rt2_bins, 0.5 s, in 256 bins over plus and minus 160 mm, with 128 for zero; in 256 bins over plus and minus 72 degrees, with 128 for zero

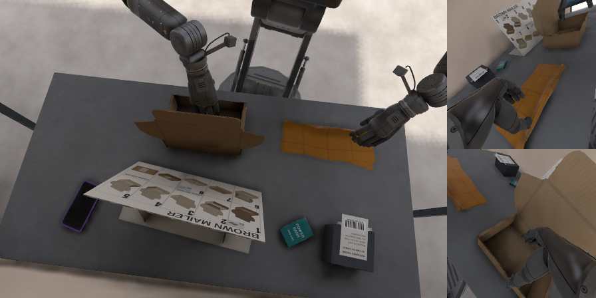R 400 -131 904, -16 1 -99, 84 53 -13, 92, tips 15 -7 124, 21 100 125, 4 100 125, -13 101 122, -27 99 105. L 310 344 850, -2 -27 -96, -90 43 -10, 45, tips 15 -16 124, 21 -76 126, 4 -77 125, -13 -77 122, -28 -79 109. Base. Camera 760 20 1655, -29 -9 -95, -32 95 1

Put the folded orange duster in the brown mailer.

0 149 30 124 132 126 143 11 128 128 128 128 128 128 128 128 128 128 128 128 128 128 128 141 108 123 132 115 94 137 128 128 128 128 128 128 128 128 128 128 128 128 128 128 128 128 128 128
